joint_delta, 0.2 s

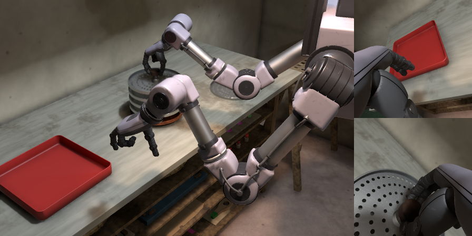R joints 45 -15 82 -19 -90 8, 663 -180 197, 0 -1 -100, 99 -13 0, 34, tips 15 22 124, 23 71 125, 5 71 125, -12 40 58, -27 38 54. L joints 25 13 123 13 -110 7, 511 314 200, 0 0 -100, -100 0 0, 96, tips 15 12 123, 26 -105 124, 5 -106 125, -11 -40 66, -27 -38 60. Torso joints 459. Base. Camera 78 1135 866, 30 -80 -52, -94 -35 -1

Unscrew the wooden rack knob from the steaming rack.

R517570518739458268485t502527492i499486497m500487496r500501499l500501499 L501499499499500499500t500500500r500500500l500500500 B500500500
